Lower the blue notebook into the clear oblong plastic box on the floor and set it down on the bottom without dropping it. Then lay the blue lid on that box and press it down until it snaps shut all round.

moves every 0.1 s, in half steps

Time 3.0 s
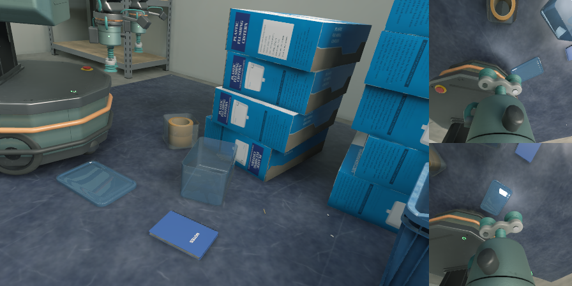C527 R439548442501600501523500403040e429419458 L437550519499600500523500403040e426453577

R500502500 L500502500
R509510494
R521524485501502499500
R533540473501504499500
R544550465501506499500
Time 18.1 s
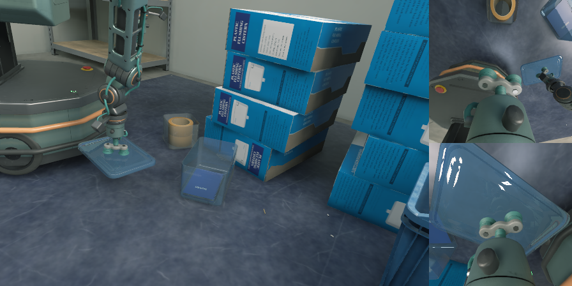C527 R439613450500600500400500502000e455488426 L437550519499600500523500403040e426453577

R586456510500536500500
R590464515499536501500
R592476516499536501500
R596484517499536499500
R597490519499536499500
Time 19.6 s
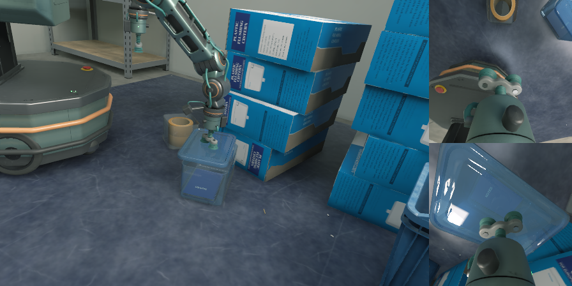C527 R511607463500600500446500584000e460499450 L437550519499600500523500403040e426453577

R514528503
R504516501
R501506499
hold
hold
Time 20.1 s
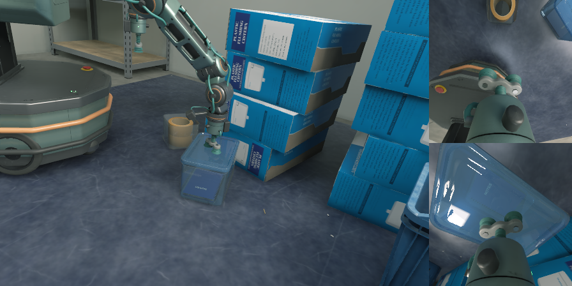C527 R512610463500600500446500584000e460501451 L437550519499600500523500403040e426453577

R500506500500502500500
R500510497
R500514497503502500500
R500512497
R500512500
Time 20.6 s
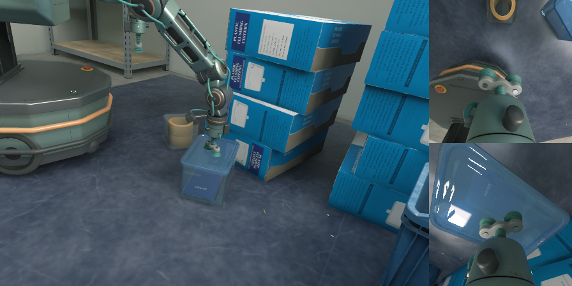C527 R512612463500600501447499585000e460503450 L437550519499600500523500403040e426453577

R500510500
hold
hold
R500510500
R497516500
R494526500
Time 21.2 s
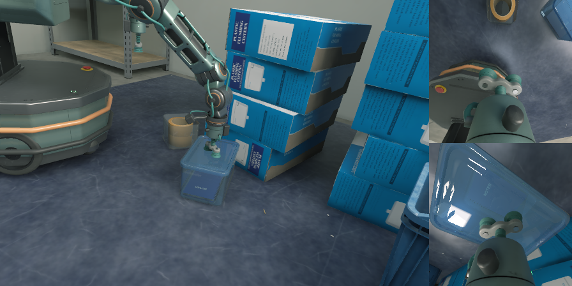C527 R512613463501600501447500585000e460505451 L437549519499600500523500403040e426453577

R494534500
R492542500
R492550500
R492554500
R490558499
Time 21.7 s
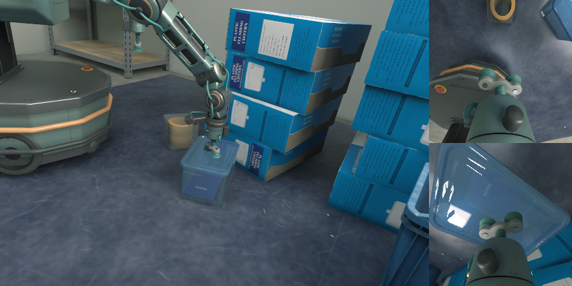C527 R512614463501600501448500585000e459507451 L436549519500600500523500403040e426453577

hold
hold
hold
hold
R492542500501500501530
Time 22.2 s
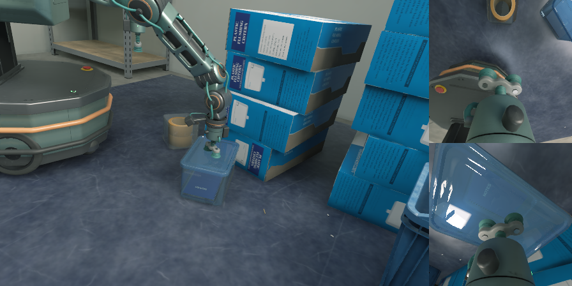C527 R512615463501600501448500585000e459507452 L437549519500600500523500403040e426453577

R494530500
R497516500
R500500500
R500476500500500500500
R500462500
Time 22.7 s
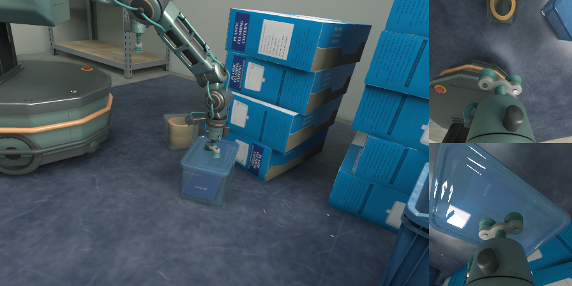C527 R512613463501600501447499585040e460504450 L437549519499600500523500403040e426453577

R497446500
R493428499
R479416498
R466418497
R459430498
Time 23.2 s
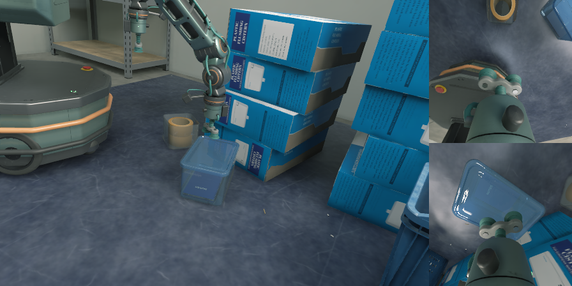C527 R507594463501600501448500585040e460485441 L437549519499600500523500403040e426453577

R456446498
R463466497
R473478498
R486490500
hold
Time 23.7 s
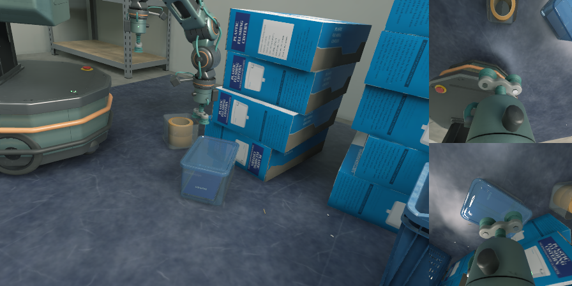C527 R499585462501600501447500585040e457475434 L437549519499600500523500403040e426453577

hold
hold
hold
hold
hold
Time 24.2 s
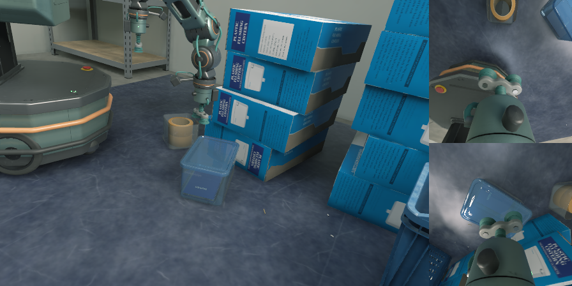C527 R499585463501600501447499585040e457475434 L437550519499600500523500403040e426453577

hold
hold
hold
hold
hold
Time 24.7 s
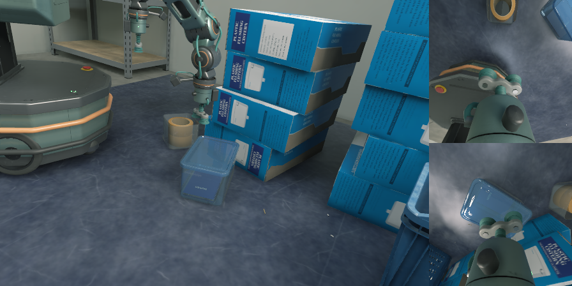C527 R499585463501600501447499585040e457475434 L437550519499600500523500403040e426453577

done
